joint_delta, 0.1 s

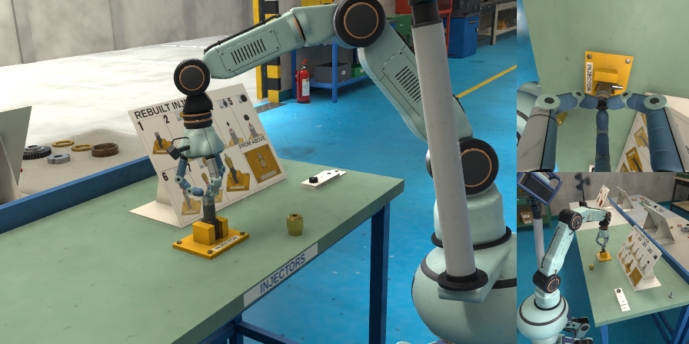R joints -41 22 81 -3 72 66, 380 350 961, -9 2 -100, 91 -41 -9, 15, tips 0 -17 133, 13 7 132, -13 7 132. Torso joints 155. Base. Camera -399 1185 1382, 58 -75 -31, -80 -60 -4

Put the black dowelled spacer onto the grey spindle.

R500500500500500500506t500498500i503501500m498501500
